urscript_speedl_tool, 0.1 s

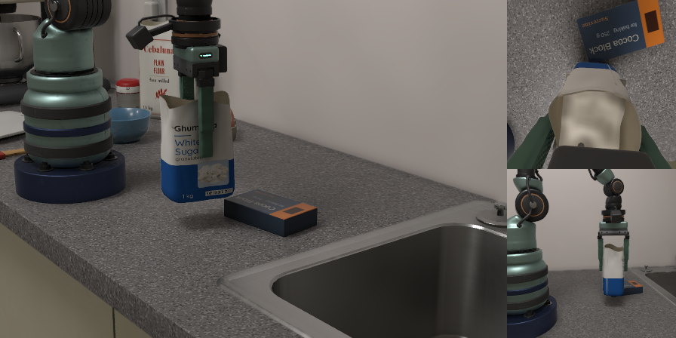R -78 295 1121, 0 100 0, 39 0 -92, 62. Camera 414, 0 29 96, 100 0 0

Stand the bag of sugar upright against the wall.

speedl(in_tool([0.186, -0.050, -0.010, 0.01, 0.00, 0.74]), a=5)
rq_move(76)
